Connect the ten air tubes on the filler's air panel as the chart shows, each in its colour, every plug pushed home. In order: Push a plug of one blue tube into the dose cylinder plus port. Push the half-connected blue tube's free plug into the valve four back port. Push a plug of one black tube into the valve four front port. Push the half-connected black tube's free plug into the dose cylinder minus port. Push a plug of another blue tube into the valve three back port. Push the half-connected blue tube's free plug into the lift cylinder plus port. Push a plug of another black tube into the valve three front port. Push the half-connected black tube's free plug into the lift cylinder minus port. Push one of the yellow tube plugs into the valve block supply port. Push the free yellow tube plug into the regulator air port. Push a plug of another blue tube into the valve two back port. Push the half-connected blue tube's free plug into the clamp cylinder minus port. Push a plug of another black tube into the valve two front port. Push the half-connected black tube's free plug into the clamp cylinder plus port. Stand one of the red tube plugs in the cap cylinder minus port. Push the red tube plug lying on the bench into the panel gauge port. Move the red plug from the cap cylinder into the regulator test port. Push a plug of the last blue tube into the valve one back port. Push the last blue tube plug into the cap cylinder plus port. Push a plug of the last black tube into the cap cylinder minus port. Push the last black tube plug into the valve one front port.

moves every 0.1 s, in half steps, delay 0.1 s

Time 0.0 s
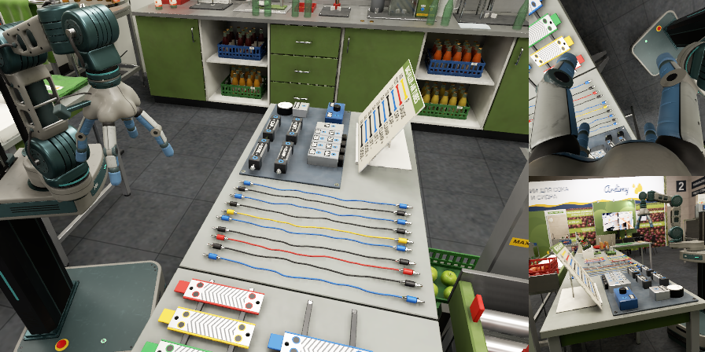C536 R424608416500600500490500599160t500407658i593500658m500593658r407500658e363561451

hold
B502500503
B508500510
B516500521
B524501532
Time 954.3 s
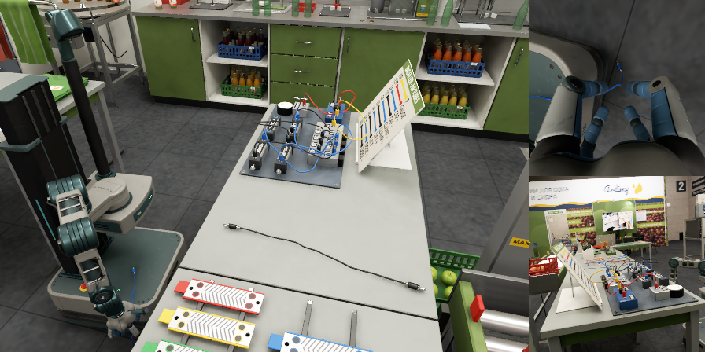C536 R365832453498597524435517426047t500467658i533500658m500533658r467500658e362697440

R499534506
R500542507
R497544507
R497544507
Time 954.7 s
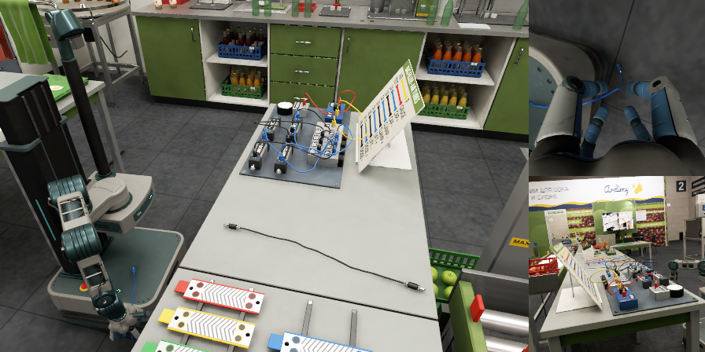C536 R365840454498597524435517426047t500467658i533500658m500533658r467500658e363705440

R499542508
R499538506
R498536504
R498534504e494536512
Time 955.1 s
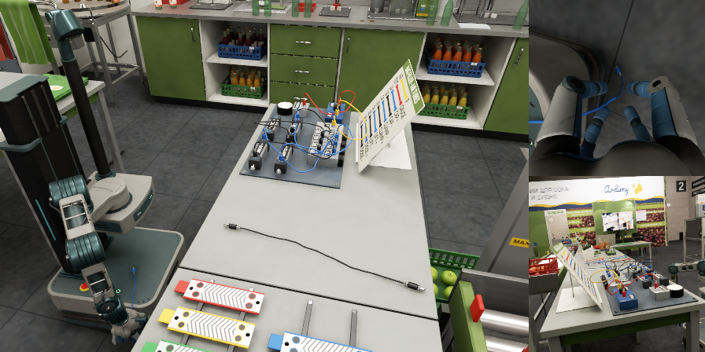C536 R365849455498597524435517426047t500467658i533500658m500533658r467500658e363714440

R498532504e494532512
R497520502
hold
hold
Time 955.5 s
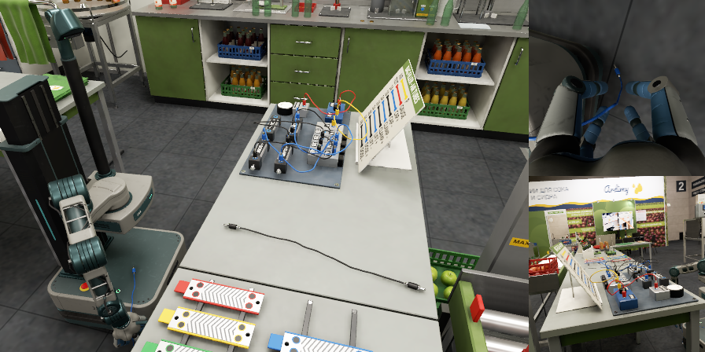C536 R364853456498597524435517426047t500467658i533500658m500533658r467500658e362718442

Rt500505500i495500500m500495500r506500500
hold
Rt500505500i495500500m500495500r506500500
Rt500505500i495500500m500494500r506500500
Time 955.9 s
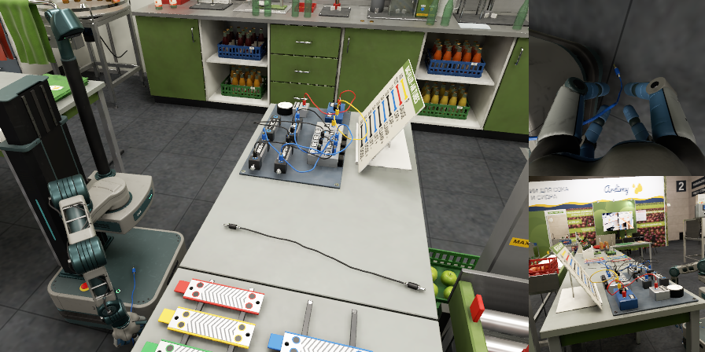C536 R364853456498597524435517426038t500471658i529500658m500529658r472500658e362718442

Rt500505500i495500500m500495500r506500500
Rt500505500i495500500m500495500r506500500
Rt500505500i495500500m500494500r506500500
Rt500505500i495500500m500494500r506500500
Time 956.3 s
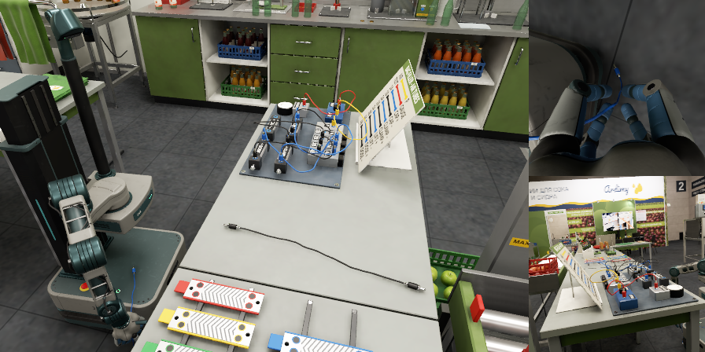C536 R364853456498597524435517426027t500477658i523500658m500523658r478500658e362718442

Rt500505500i495500500m500494500r506500500
Rt500505500i495500500m500494500r506500500
Rt500505500i495500500m500494500r506500500
Rt500505500i495500500m500494500r506500500
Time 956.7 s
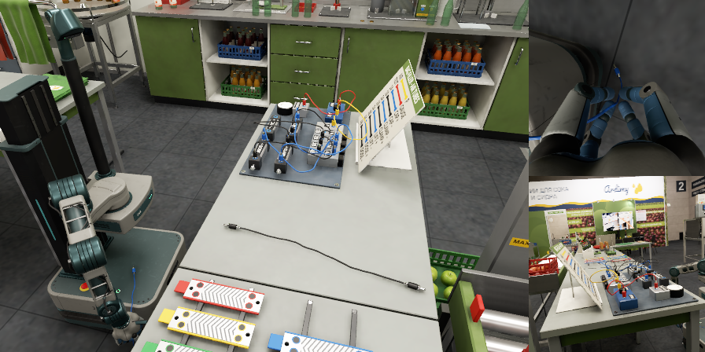C536 R364853456498597524435517426014t500483658i517500658m500516658r485500658e362718442

Rt500505500i495500500m500494500r506500500
Rt500505500i495500500m500494500r506500500
Rt500506500i495500500m500493499r507500499
Rt500506500i494500500m500492499r509500499
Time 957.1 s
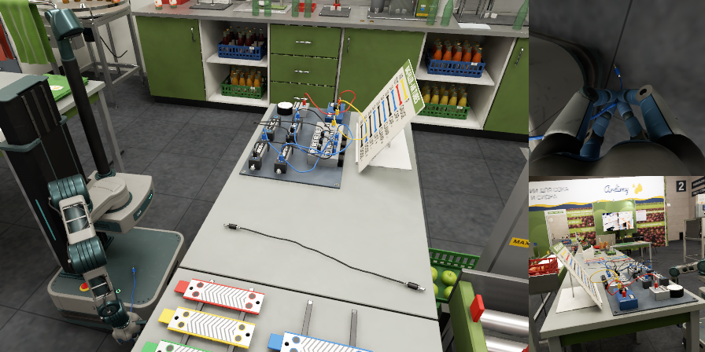C536 R364853456498597524435517426006t500488658i513500658m500513660r488500660e362718442

Rt500507499i494500499m500490498r510500498
Rt500508498i493500499m500489497r505500497
Rt500509498i491500498
Rm500492496
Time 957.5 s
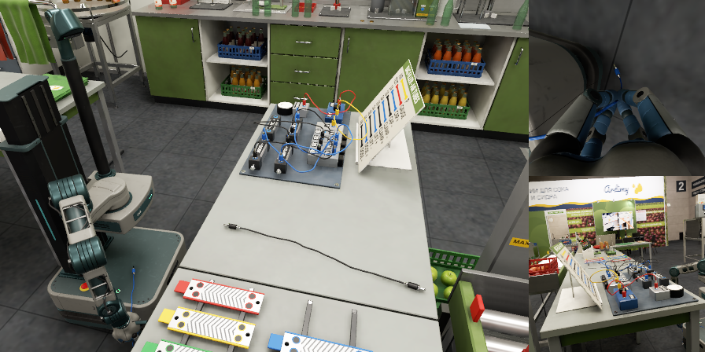C536 R364853456498597524435517426002t500490660i511500660m500511661r488500661e362718442

Rt500507496i492500496m500489495r511500495
Rt500513493i484500491m500481490r519500491
Rt500517490i477500487m500474486r526500487
R500494500t500519489i475500485m500472483r528500484
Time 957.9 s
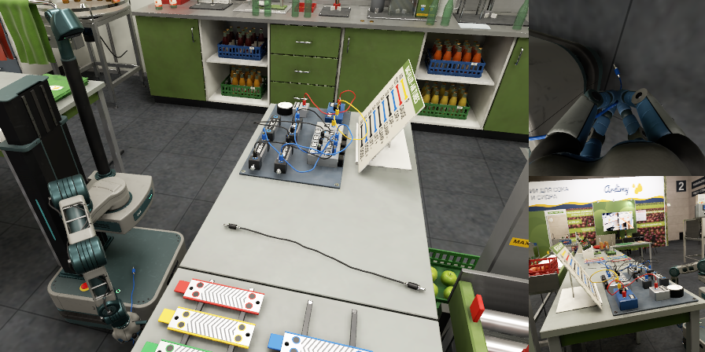C536 R364853456498597524435517426000t500491660i510500660m500510661r489500660e362718442

R500484500e500486500
R500476500r527500484e500476500
R502470499e502468499
R500462500e500462500
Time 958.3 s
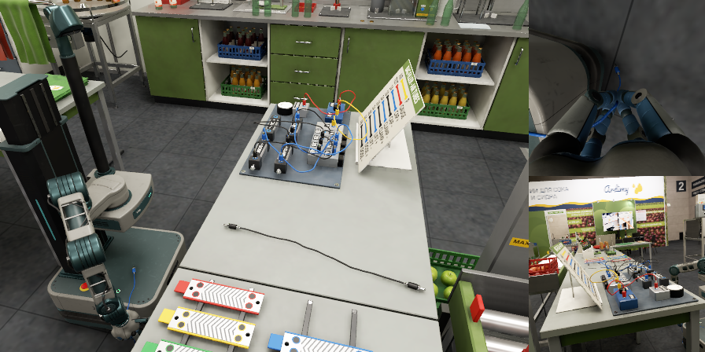C536 R364849456498597524435517426000t500491660i510500660m500510661r489500661e362713441

R500454500e500454500
R501448502e501446502
R501444502e502444499
R500456500e500456500
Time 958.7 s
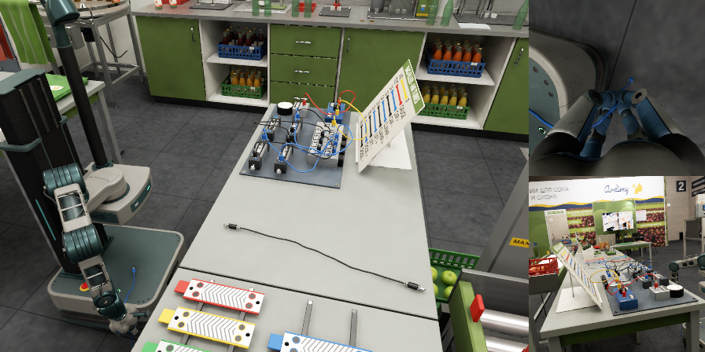C536 R364837456498597524435517426000t500491660i510500660m500510661r489500660e362702441

R500464500e500466500
R500462500e500462500
R500454500e500454500
R500454500e500454500
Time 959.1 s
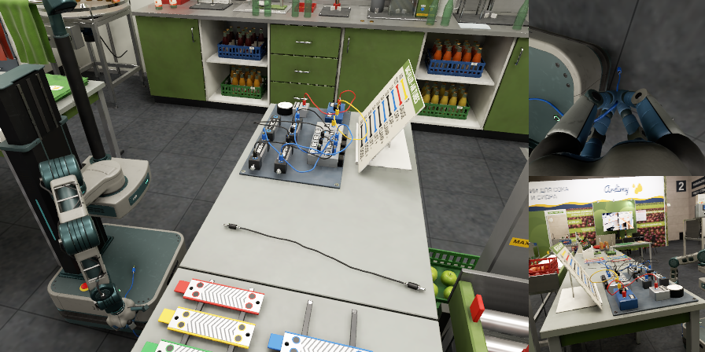C536 R364829456498597524435517426000t500491660i510500660m500510661r489500660e362693441

R500458500e500458500
R500458500e500456500
R500454500e500456500
R500454500e500452500
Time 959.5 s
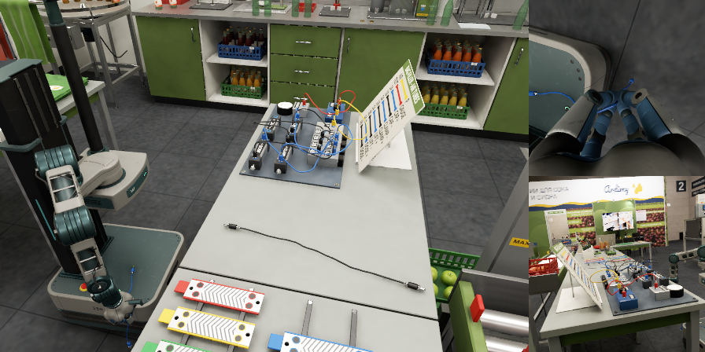C536 R364819456498597524435517426000t500491660i510500660m500510661r489500660e362684441

R500454500e500452500
R500454500e500452500
R500454500m500473484e500454500
R500454500e500454500
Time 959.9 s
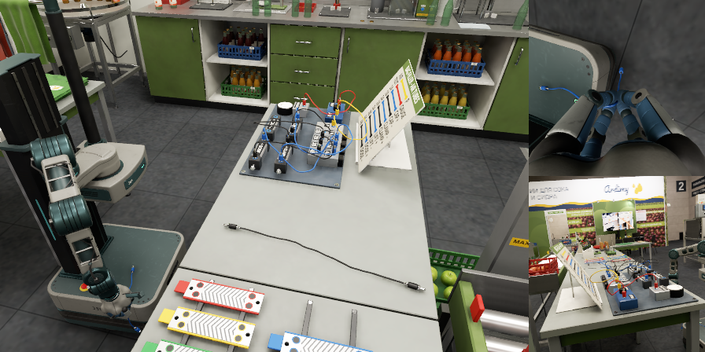C536 R364809456498597524435517426000t500491660i510500660m500510661r489500660e362674441

R500456500e500456500
R500454500e500454500
R500452500e500450500
R500452500e500450500
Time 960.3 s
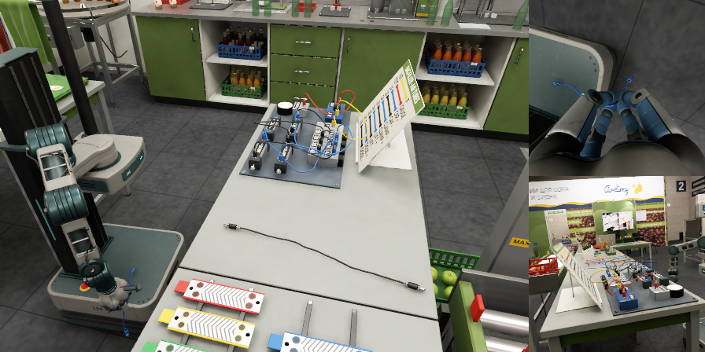C536 R364799456498597524435517426000t500491660i510500660m500510661r489500660e362664441

R500456500e500454500
R500456500e500456500
R500454500e500454500
R500452500e500452500
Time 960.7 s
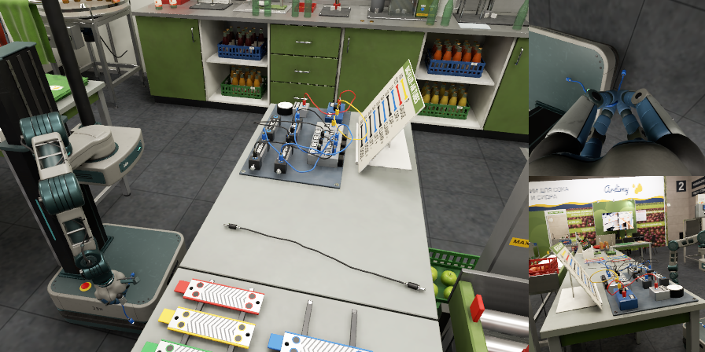C536 R364789456498597524435517426000t500491660i510500660m500510661r489500660e362654441

R500456500e500456500
R500464500e500464503
R500472500e498474504
R500480500e498478501
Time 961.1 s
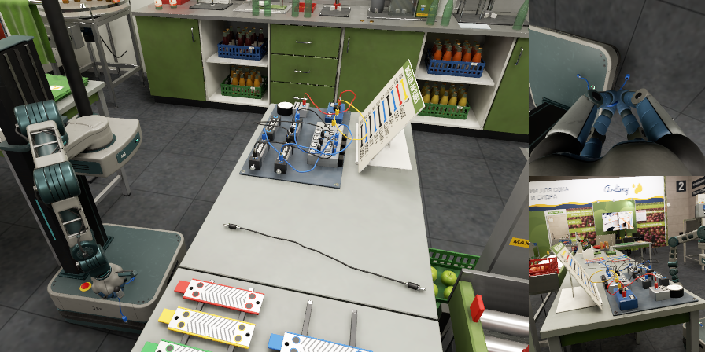C536 R364781456498597524435517426000t500491660i510500660m500510661r489500660e362646442

hold
R500496500
hold
hold
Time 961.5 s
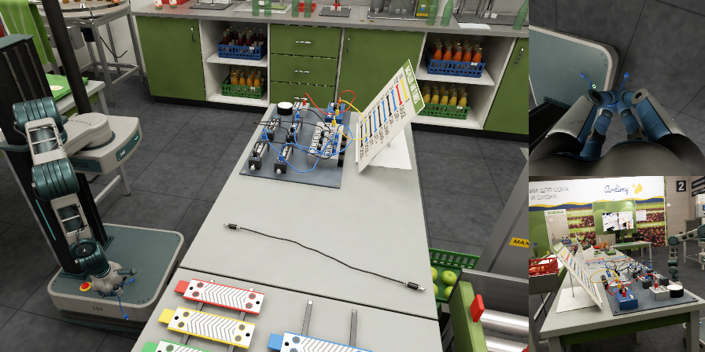C536 R364780456498597524435517426000t500491660i510500660m500510661r489500660e362645442

hold
hold
hold
hold
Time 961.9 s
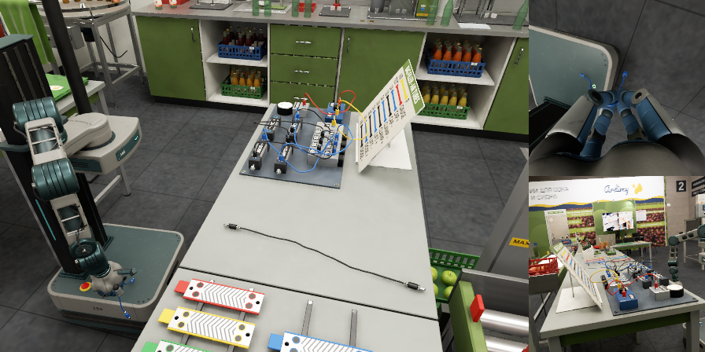C536 R364780456498597524435517426000t500491660i510500660m500510661r489500660e362645442

hold
hold
hold
hold
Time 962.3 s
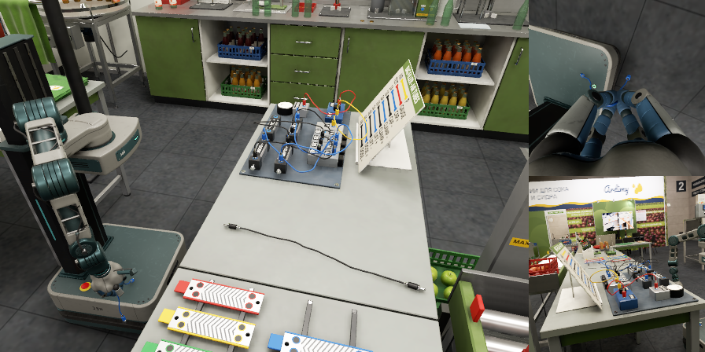C536 R364780456498597524435517426000t500491660i510500660m500510661r489500660e362645442

hold
hold
hold
hold
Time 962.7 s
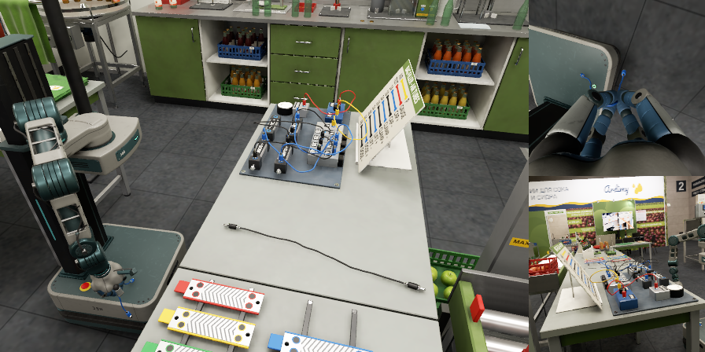C536 R364780456498597524435517426000t500491660i510500660m500510661r489500660e362645442

R504474499
R509448499
R513426501
R516412501500500500500
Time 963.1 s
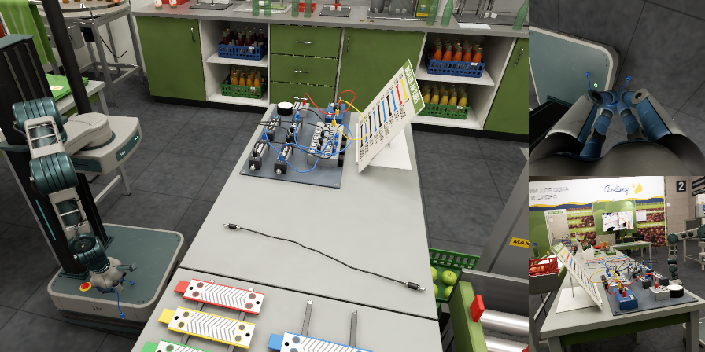C536 R366771456498597524435517426000t500491660i510500660m500510661r489500660e364635441

R519406499497500500500
R522406499493500500500
R523406498493500500500
R524406500493500500500e511406534
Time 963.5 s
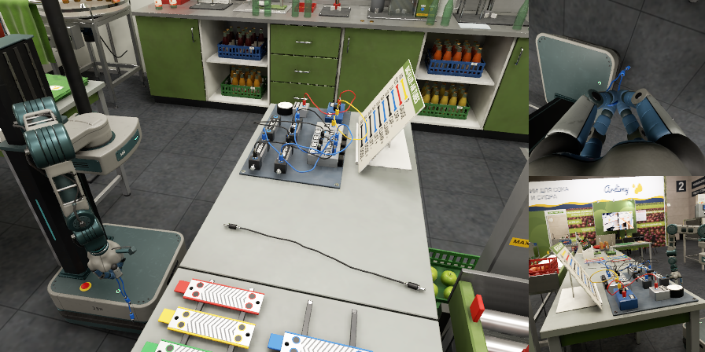C536 R370750455499598519435514425000t500491660i510500660m500510661r489500660e367614444

R526408499493500500500
R526408499491500501500
R528408498491500501500e500412552
R528408498493500500500e487416555
